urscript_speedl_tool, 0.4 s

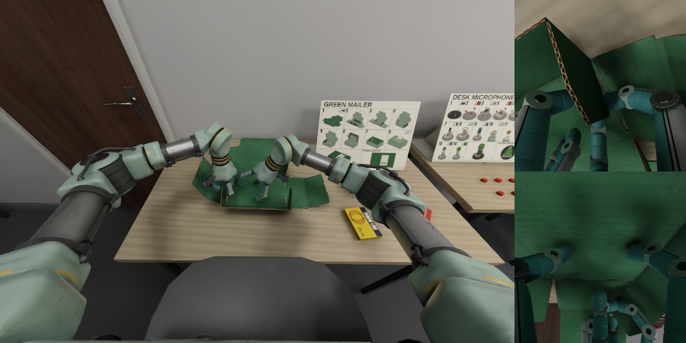R -24 548 444, -50 87 1, -44 -24 -87, 70, tips 0 -43 145, 37 21 145, -37 21 146. L -121 533 416, 0 100 -7, -100 0 0, 1, tips 0 10 131, 7 -5 131, -5 -5 132. Base. Head 1 45. Camera 1375, 0 71 70, 100 0 0

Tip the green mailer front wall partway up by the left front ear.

speedl(in_tool([0.000, 0.000, 0.000, 0.00, 0.00, 0.00]), a=5) # right
rq_move(118) # right
set_thumb([0.000, 0.000, 0.000]) # right
set_index([0.000, 0.000, 0.000]) # right
set_middle([0.000, 0.000, 0.000]) # right
speedl(in_tool([0.000, 0.000, 0.000, 0.00, 0.00, 0.00]), a=5) # left
rq_move(223) # left
set_thumb([0.000, 0.026, 0.005]) # left
set_index([0.026, -0.015, 0.006]) # left
set_middle([-0.031, -0.017, 0.005]) # left
set_base([0.000, 0.000, 0.000])
set_head([0.00, 0.00])
